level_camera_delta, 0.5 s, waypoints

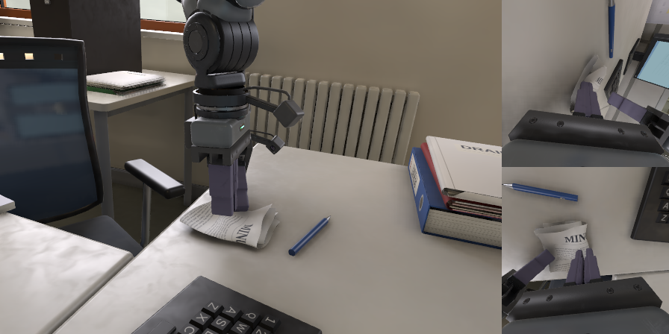R -19 233 458, 7 100 -2, -24 0 -97, 6. L 1 274 545, 16 56 -82, 10 -83 -55, 0. Base. Camera 291, 3 36 93, 100 -7 0

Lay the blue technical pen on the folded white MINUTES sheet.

R573483503502441471514 L499502501500500500500 B500500500
